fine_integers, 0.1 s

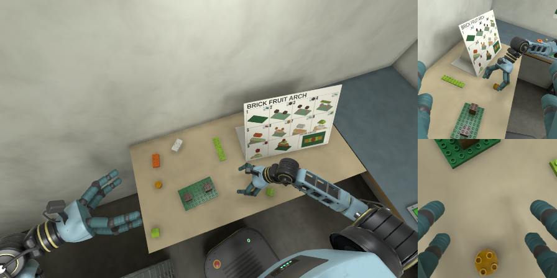R 377 -165 857, 36 43 -83, 77 -64 0, 80, tips 19 -48 131, 19 48 131, -19 47 131, -19 -48 131. L 449 194 1213, 3 -96 -27, -98 -9 20, 112, tips 19 66 131, 19 -66 131, -19 -66 131, -19 66 131. Base. Camera 256 61 1708, 39 -22 -89, -54 -84 -3
37741,-16465,85664,-25214,-11817,-7693,7989,1857,-4796,13104,1857,4813,13078,-1857,4749,13089,-1857,-4760,13085,44888,19414,121324,15404,-12134,9553,11170,1858,6612,13103,1857,-6616,13100,-1857,-6616,13100,-1857,6616,13100,0,0,0

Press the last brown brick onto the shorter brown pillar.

35050,-22068,85223,-26845,-9316,-8030,7954,1857,-4821,13152,1857,4757,13110,-1857,4739,13125,-1857,-4798,13082,44881,19409,121331,15417,-12147,9561,11170,1858,6612,13103,1857,-6616,13100,-1857,-6616,13100,-1857,6616,13100,-1,-2,0
